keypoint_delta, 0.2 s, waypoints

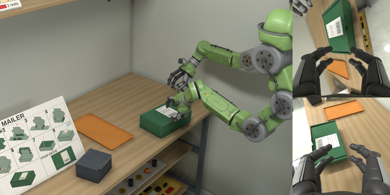R 175 924 1855, -60 72 -35, -50 1 86, 44, tips 18 -30 147, 18 30 147, -18 31 147, -18 -30 146. L 153 925 1600, -32 75 59, 36 67 -65, 45, tips 18 31 147, 18 -30 147, -18 -30 147, -18 30 147. Base. Camera 1091, 1 47 88, 100 -3 0

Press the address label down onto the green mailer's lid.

done
